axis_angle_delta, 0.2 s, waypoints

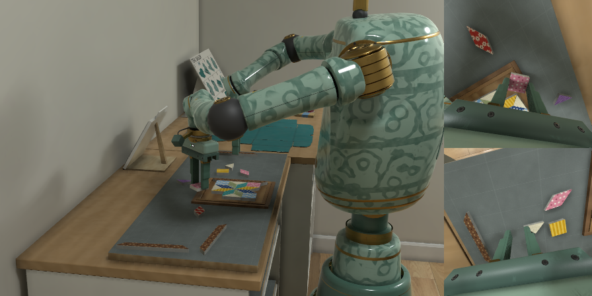R 403 -280 72, -1 0 -100, 0 100 0, 26. L 461 46 68, 1 0 -100, 71 -71 0, 36. Base. Camera 179 1568 594, 14 -95 -27, -99 -15 1

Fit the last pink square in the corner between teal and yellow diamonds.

right position: 0.9 -5.4 -0.4; rotation: 0.02 0.06 1.00 0.5
left position: -2.0 -0.6 0.0; rotation: 0.00 0.00 -1.00 22.5; gripper: 3.1
base: 0.0 0.0 0.0
